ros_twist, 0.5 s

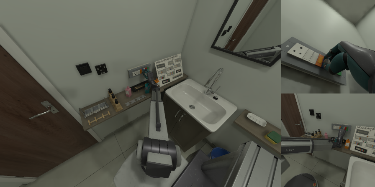R 676 -434 208, 100 2 3, -3 -12 99, 10, tips 15 36 121, 24 60 122, 5 61 123, -8 29 64, -17 31 56. Base. Camera 17 120 770, 55 -43 -72, -62 -79 0

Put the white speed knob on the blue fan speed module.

twist: {linear: {x: 0.016, y: -0.001, z: 0.000}, angular: {x: 0.00, y: 0.00, z: 0.00}}
gripper: {position: 0.000}
thumb: {thumb_x: 0.000, thumb_y: 0.000, thumb_z: 0.000}
index: {index_x: 0.000, index_y: 0.000, index_z: 0.000}
middle: {middle_x: 0.000, middle_y: 0.000, middle_z: 0.000}
ring: {ring_x: 0.000, ring_y: 0.000, ring_z: 0.000}
little: {little_x: 0.000, little_y: 0.000, little_z: 0.000}
cmd_vel: {linear: {x: -0.001, y: 0.000}, angular: {z: -0.001}}
